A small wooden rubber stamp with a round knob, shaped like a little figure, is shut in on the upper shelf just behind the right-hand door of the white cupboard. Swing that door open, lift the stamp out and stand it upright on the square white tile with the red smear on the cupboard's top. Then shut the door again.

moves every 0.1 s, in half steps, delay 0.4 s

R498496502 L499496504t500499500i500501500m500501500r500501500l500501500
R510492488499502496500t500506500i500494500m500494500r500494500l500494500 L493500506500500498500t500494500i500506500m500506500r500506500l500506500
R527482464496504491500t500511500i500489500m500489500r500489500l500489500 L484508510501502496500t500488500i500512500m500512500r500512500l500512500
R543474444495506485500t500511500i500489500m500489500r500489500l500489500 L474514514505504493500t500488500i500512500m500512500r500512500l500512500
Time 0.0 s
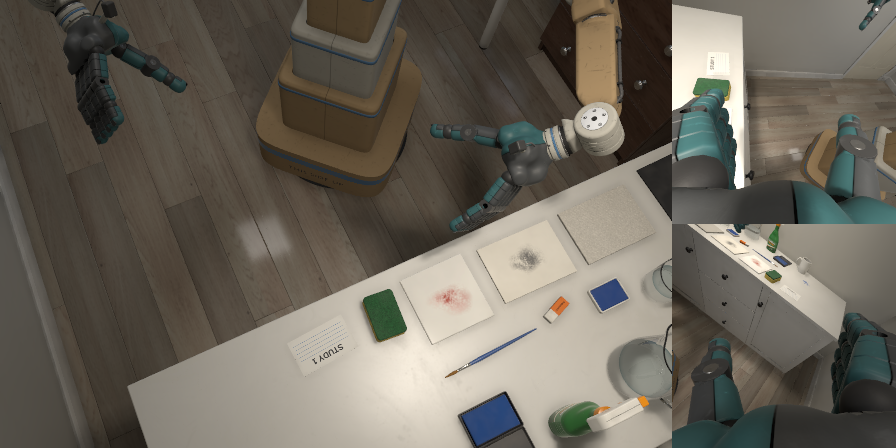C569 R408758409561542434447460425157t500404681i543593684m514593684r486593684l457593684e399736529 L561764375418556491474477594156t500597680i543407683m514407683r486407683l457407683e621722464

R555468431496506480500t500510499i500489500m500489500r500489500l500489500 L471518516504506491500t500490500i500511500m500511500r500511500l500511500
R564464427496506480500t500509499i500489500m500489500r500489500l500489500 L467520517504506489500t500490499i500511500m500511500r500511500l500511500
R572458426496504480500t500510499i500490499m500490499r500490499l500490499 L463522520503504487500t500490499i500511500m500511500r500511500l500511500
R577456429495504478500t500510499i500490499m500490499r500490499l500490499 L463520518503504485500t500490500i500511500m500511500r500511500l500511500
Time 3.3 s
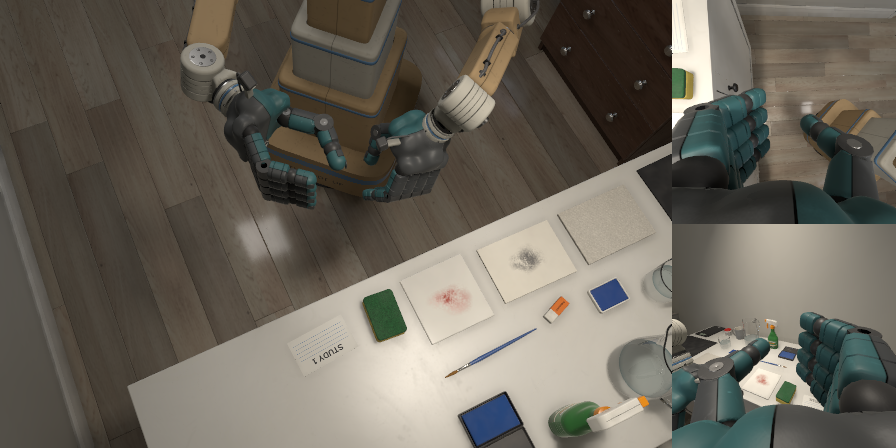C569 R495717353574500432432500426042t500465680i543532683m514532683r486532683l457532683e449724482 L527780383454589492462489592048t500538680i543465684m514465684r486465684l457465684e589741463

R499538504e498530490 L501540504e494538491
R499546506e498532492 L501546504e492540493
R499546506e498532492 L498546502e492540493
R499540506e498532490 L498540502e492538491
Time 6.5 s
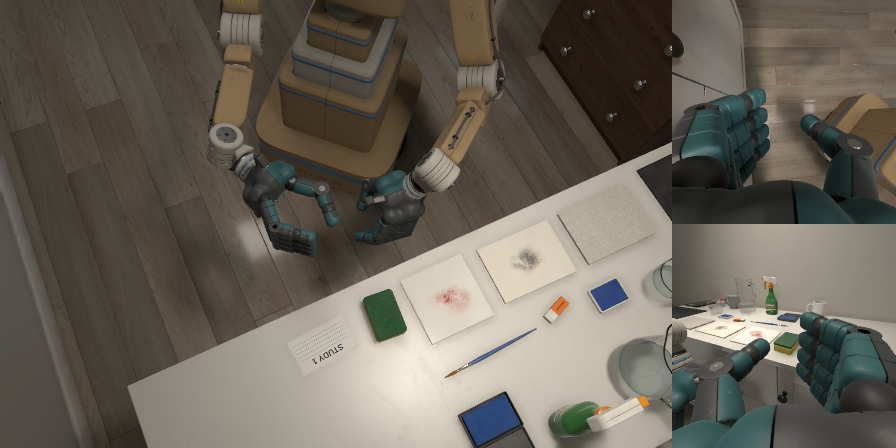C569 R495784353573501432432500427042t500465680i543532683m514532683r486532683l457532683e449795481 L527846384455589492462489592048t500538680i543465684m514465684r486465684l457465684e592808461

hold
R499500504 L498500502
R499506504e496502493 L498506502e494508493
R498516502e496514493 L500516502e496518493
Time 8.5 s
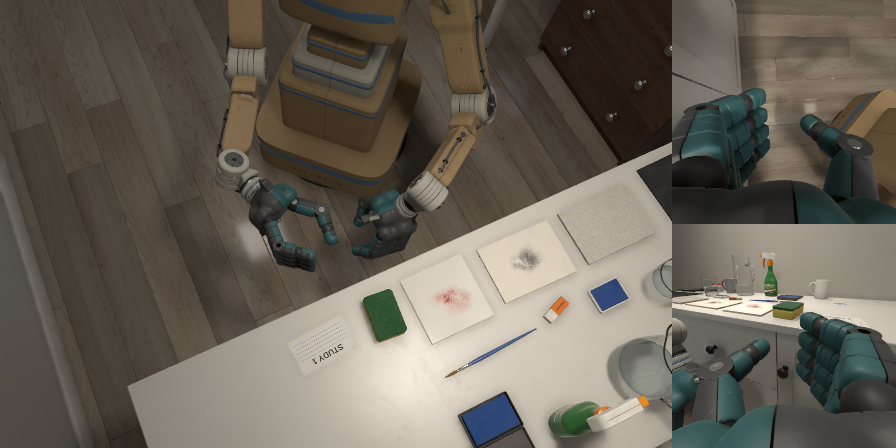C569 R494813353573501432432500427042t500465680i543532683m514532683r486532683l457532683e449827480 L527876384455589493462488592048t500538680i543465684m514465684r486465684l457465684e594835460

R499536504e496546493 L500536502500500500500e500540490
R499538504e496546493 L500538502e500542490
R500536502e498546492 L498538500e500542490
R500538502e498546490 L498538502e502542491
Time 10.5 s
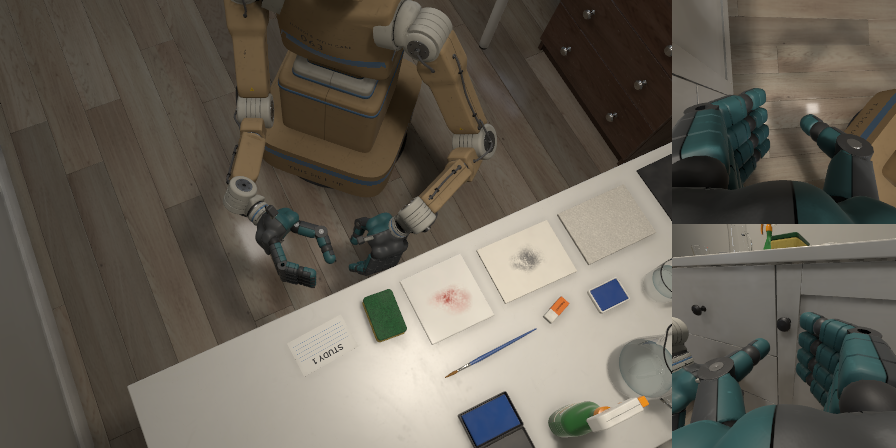C569 R495849354573500432432500427042t500465680i543532683m514532683r486532683l457532683e449876477 L527912384455589492462489592048t500538680i543465684m514465684r486465684l457465684e604873454

R532498475
R546496464
R549496459
R547494460
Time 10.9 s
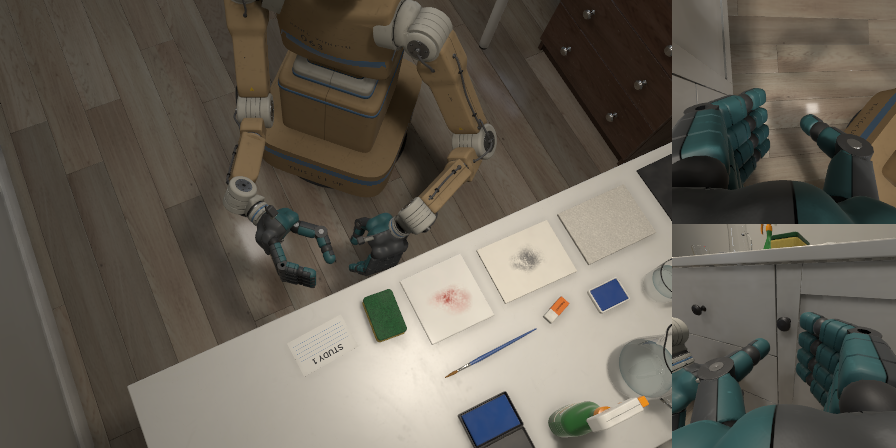C569 R495850353573500432432500427042t500465680i543532683m514532683r486532683l457532683e449876477 L527913384455589492462489592048t500538680i543465684m514465684r486465684l457465684e604873454

R542496467
R534496475
R525496481
R516496487
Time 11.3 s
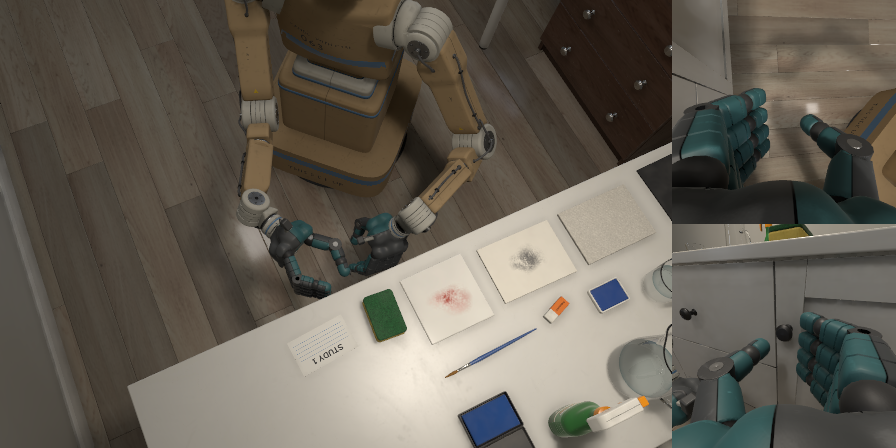C569 R505850345574500433433500426042t500465680i543532683m514532683r486532683l457532683e453870471 L527913384455589493462489592048t500538680i543465684m514465684r486465684l457465684e603873454

R511496494
R507496496
hold
Ri500502501m500502501r500502501l500502501
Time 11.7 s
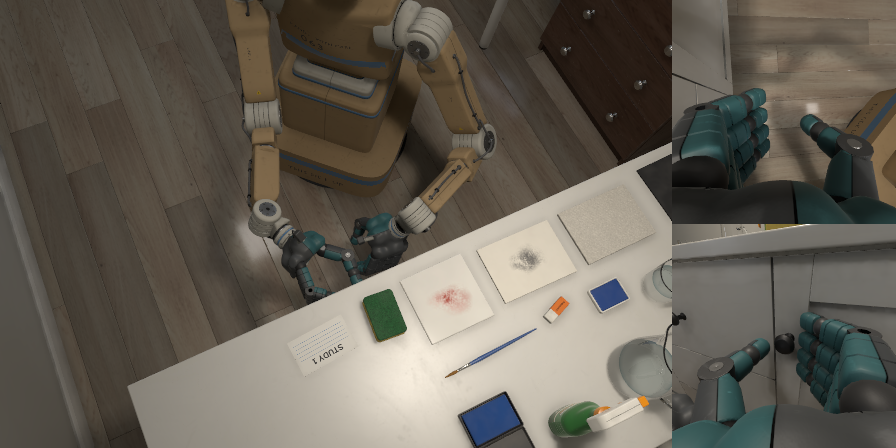C569 R511850339574500433433500426042t500465680i543532683m514532683r486532683l457532683e456865465 L527913384455589493462489592048t500538680i543465684m514465684r486465684l457465684e603873454

hold
Rt500503500i500500501m500500501r500500501l500500501
Rt500509500i500494501m500494501r500494501l500494501
Rt500512500i500490501m500490501r500490501l500490501
Rt500501499i500501500m500501500r500501500l500501500
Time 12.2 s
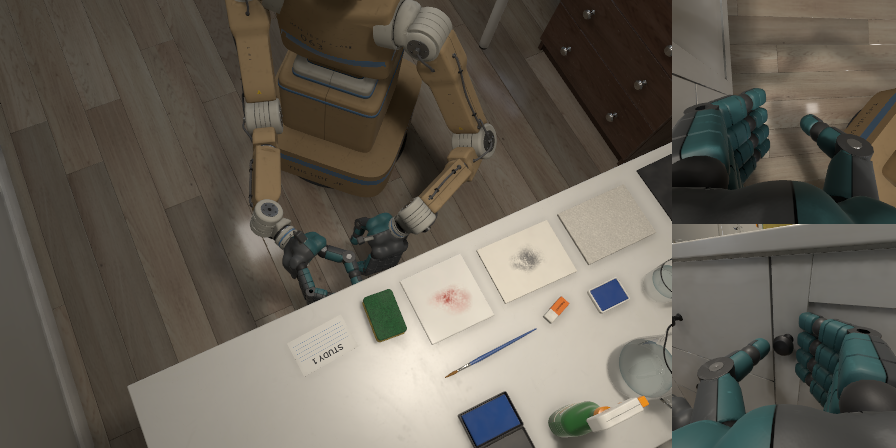C569 R511850338573500431431500427040t500465680i543530683m514530683r486530683l457530683e457864465 L527913384455589493462488592048t500538680i543465684m514465684r486465684l457465684e604873454

Rt500508497i500501499m500501499r500501499l500501499
R504494499t500517493i500498498m500498498r500498498l500498498
R502494502t500524491i500494498m500494498r500494498l500494498
R497494505t500522491
R492494510t500523492i500491498m500491498r500491498l500492498
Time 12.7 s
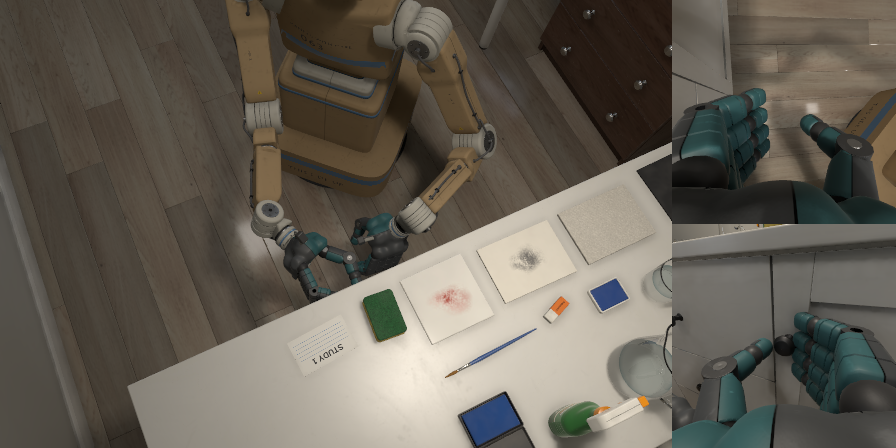C569 R512850338573500432432500427030t500469681i543525683m514525683r486525683l457525683e457864465 L527913384455589493462488592048t500538680i543465684m514465684r486465684l457465684e604873454

R486494519498498500500t500522492
R481492528
R473492536500500500500i500492498
R469492545
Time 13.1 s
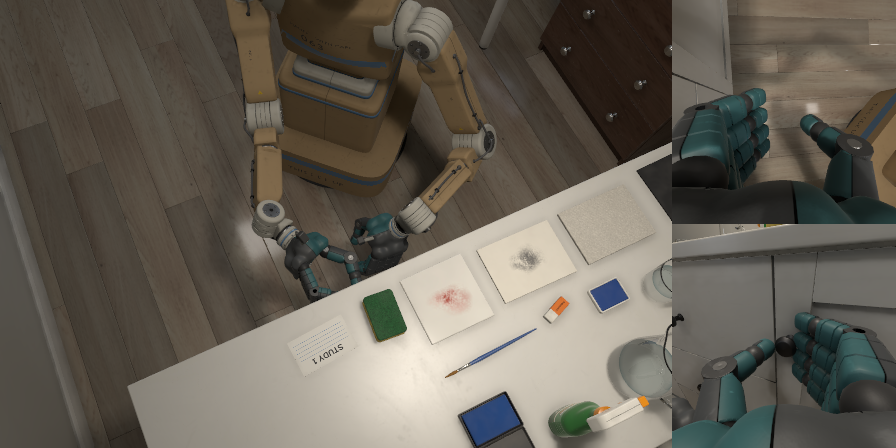C569 R513850338573500432432500427027t500473679i543525682m514525682r486525682l457525682e457864465 L527913384455589493462488592048t500538680i543465684m514465684r486465684l457465684e603873454

R460492553500502502500
R453492559502504502500
R446494562502502502500
R438494566
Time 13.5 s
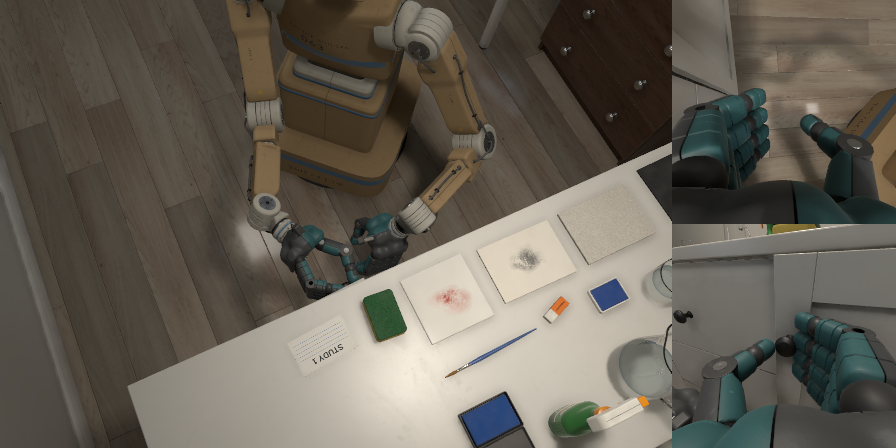C569 R509850344574501432432500426026t500473679i543525683m514525683r486525683l457525683e457868468 L527913384454589493462488592048t500538680i543465684m514465684r486465684l457465684e603873454

R429494570500494500500
R421494572502490502500
R414494569502488502500
R410494566502486502500 L498496500
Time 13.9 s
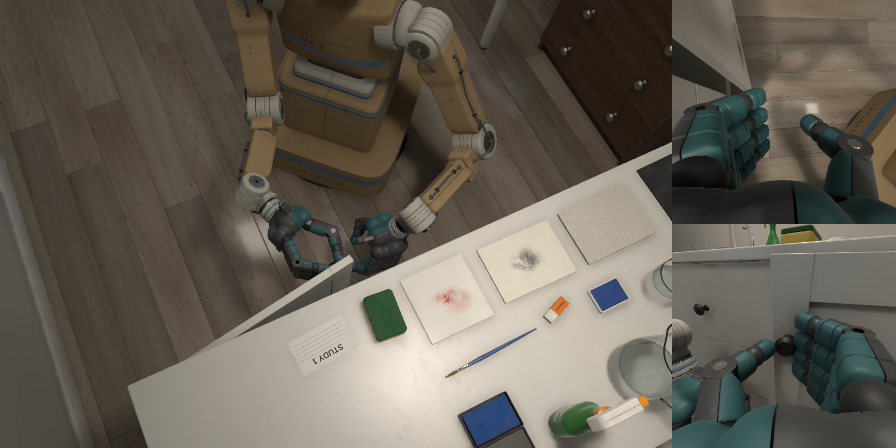C569 R500850357573503432432500427026t500473679i543524683m514525683r486524683l457524683e456876478 L527913384454589493462488592048t500538680i543465684m514465684r486465684l457465684e603873454

R405494563502484502500 L493490495498494500500
R404494559502484502500 L485484489496486499500
R399496554502484500500 L480476482494480499500
R398496550502484500500 L475472479494474499500
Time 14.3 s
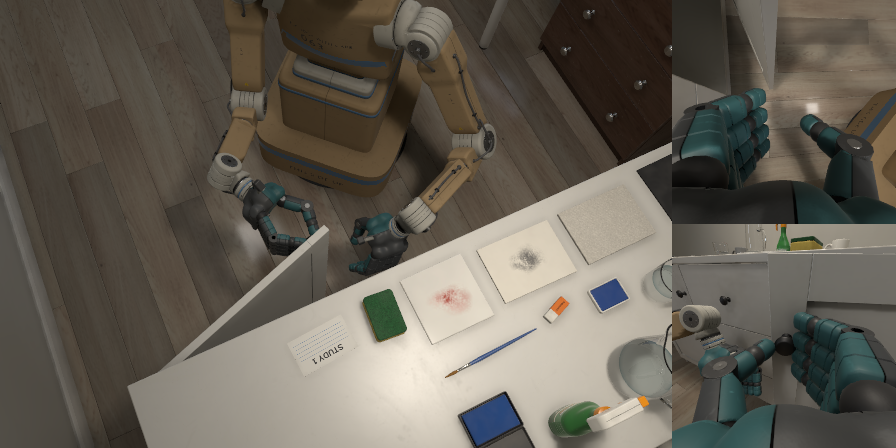C569 R485849373578505438438499422025t500473679i543523683m514523683r486523683l457523683e443882487 L527913384454589493462488592048t500538680i543465684m514465684r486465684l457465684e603873454

R395496544500484502500 L470468476492470500500
R394496539500484502500 L468466472490468500500
R390496533502486502500 L465462470490466500500
R390494529502486502500 L465460470490464502500
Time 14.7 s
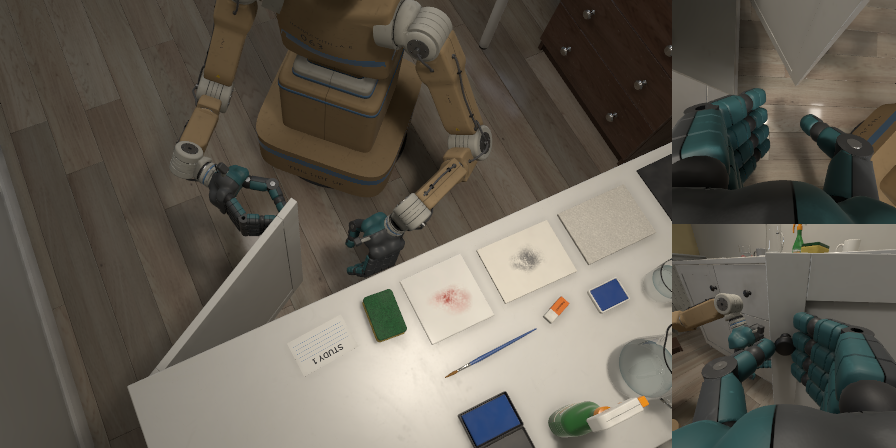C569 R465849387586507449449500414024t500473679i543523683m514523683r486523683l457523683e418881494 L524910380456588485452491587048t500538680i543465684m514465684r486465684l457465684e601875454

R388494523502488502500 L467462470490464502500
R389494517502490500500 L467462470490464502500
R392494512500490500500 L467460470488464502500
R399494507500492502500 L470460472488466501500
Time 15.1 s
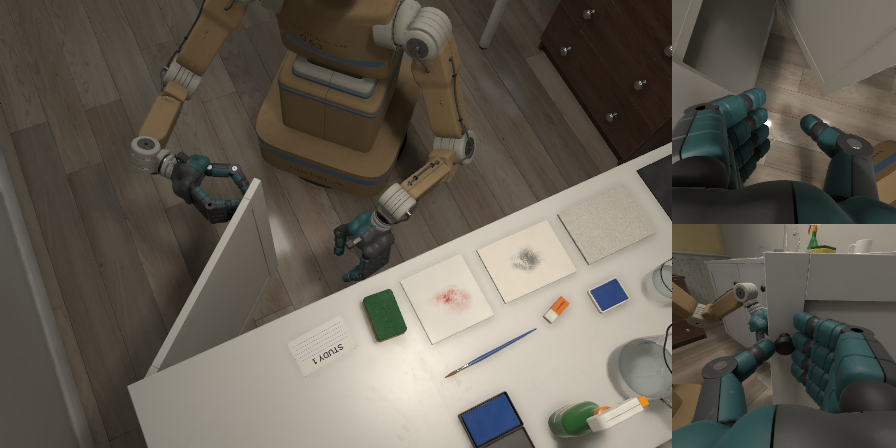C569 R443849396591508460460500408024t500473679i543523683m514523683r486523683l457523683e397872499 L517903374462587469432496573048t500538680i543465684m514465684r486465684l457465684e591879452

R409494503502496502500 L470460472490466500500
R420494498502498502500 L470460472490464502500
R431494494500500502500 L472460471488464502500
R442494494 L472460473488464502500
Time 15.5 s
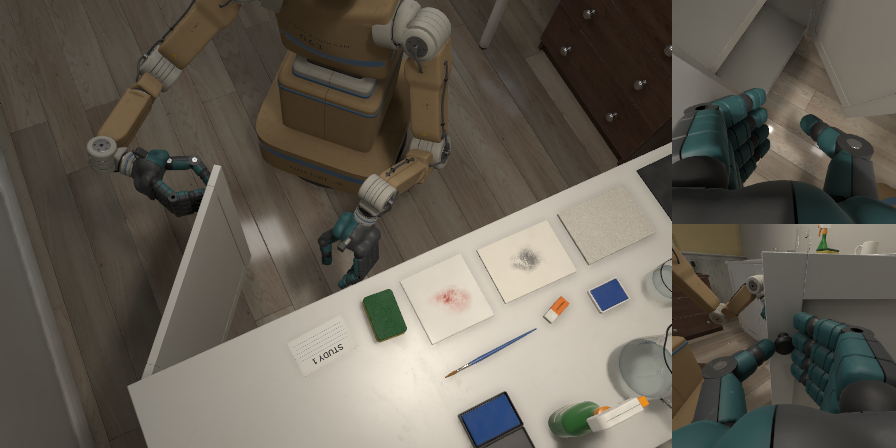C569 R420849402595508470470499405024t500473679i543523683m514523683r486523683l457523683e384860499 L510895367471583453415499552048t500538680i543465684m514465684r486465684l457465684e574884452

R453494491 L472460475490464502500
R463494491 L473460477490466500500
R474494491 L475464479490470500500
R482492492 L478470482490474500500
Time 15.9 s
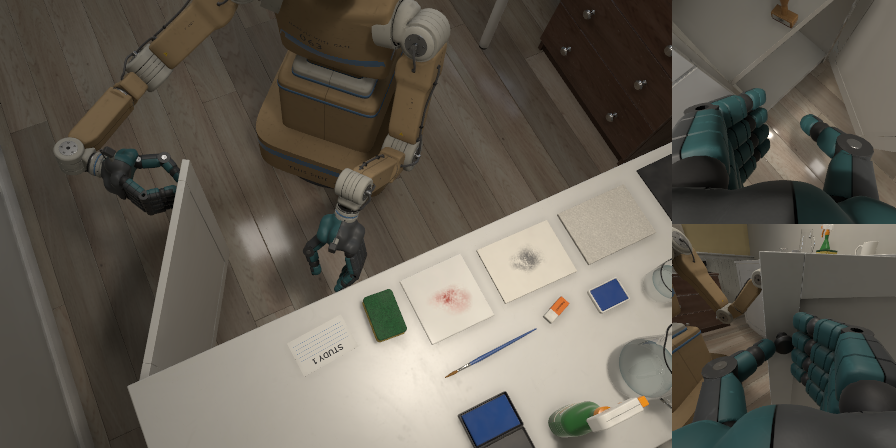C569 R403850403596509474474499403024t500474678i543523683m514523683r486523683l457523683e379851493 L504886360483579441404501528048t500538680i543465684m514465684r486465684l457465684e554885452

L483474487492478502500
L488478490494484501500
L493486495496492501500
hold
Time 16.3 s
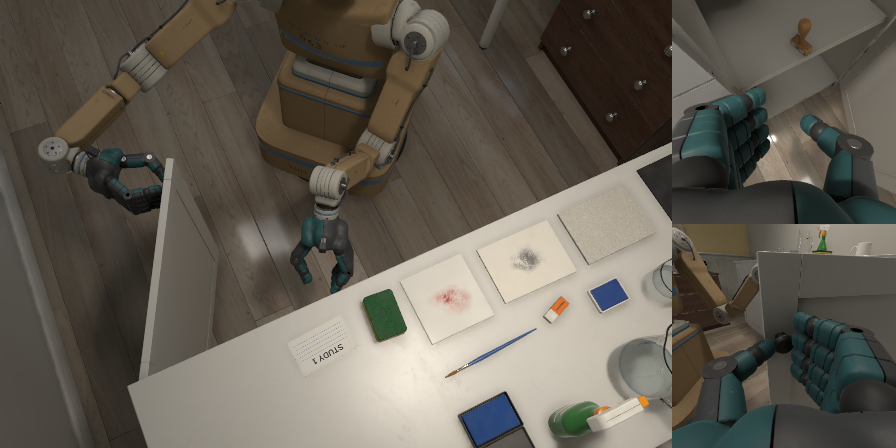C569 R395850403596509474474500403023t500474679i543522682m514522682r486522682l457522682e378845489 L498879355498575433400501504048t500538680i543465684m514465684r486465684l457465684e536882452

L502498500498500500500
hold
hold
hold
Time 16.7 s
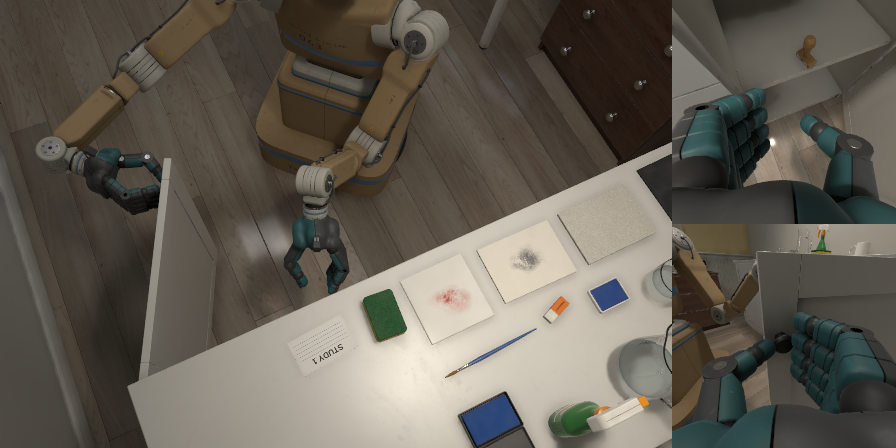C569 R394850403596509474473500404023t500474679i543522682m514522682r486522682l457522682e378845489 L495876353504572431400500494048t500538680i543465684m514465684r486465684l457465684e528879452

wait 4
R505494493 L495500475500502500500
L487504448500504498500
R505494495 L481508426500506498500
L475508417500508500500
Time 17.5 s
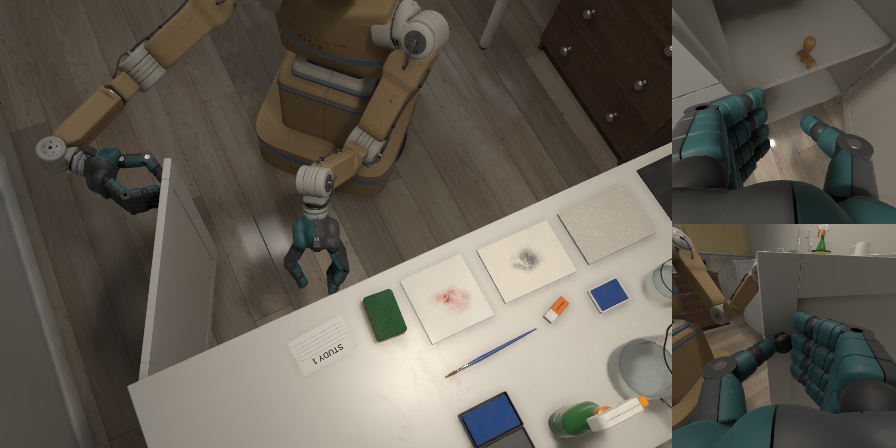C569 R394850403596509473473500404023t500474679i543522682m514522682r486522682l457522682e378845489 L496876353504572431400500494048t500538680i543465684m514465684r486465684l457465684e528879452

R505496497 L475506411500510502500
R504496497 L476506413498512502500
R504496499 L478506417498510502500
L480504423498510502500
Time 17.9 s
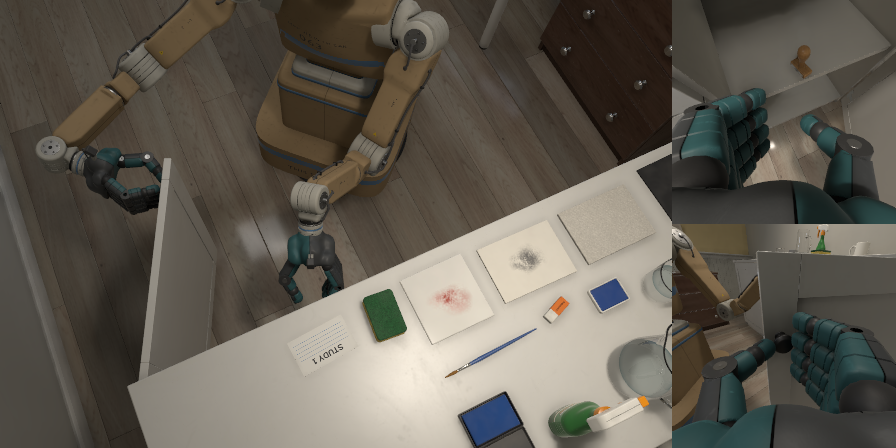C569 R394850403596509473473500404023t500474679i543522682m514522682r486522682l457522682e378845489 L492878341503572431400502497048t500538680i543465684m514465684r486465684l457465684e530876444

R504496501 L484500434498508502500
R504498501 L490500453498506502500
L495498475
hold
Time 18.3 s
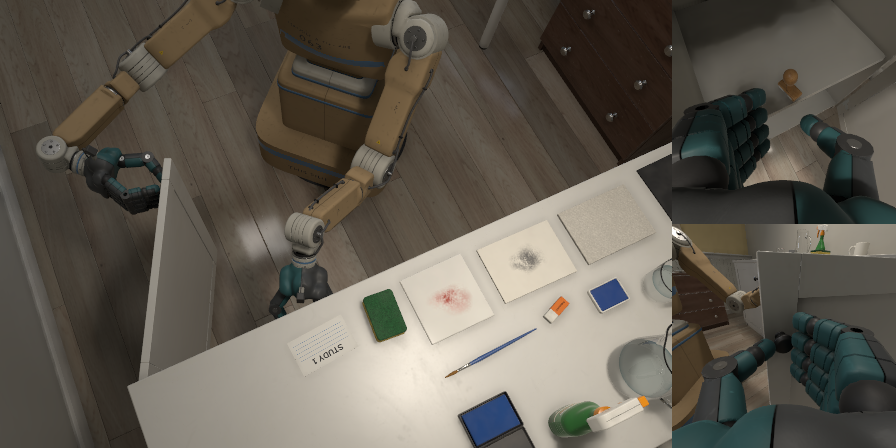C569 R394850403596509473473500404023t500474678i543522682m514522682r486522682l457522682e377845490 L486880322498573431400501504048t500538680i543465684m514465684r486465684l457465684e532866430

L502494502498502500500
hold
hold
L499504484
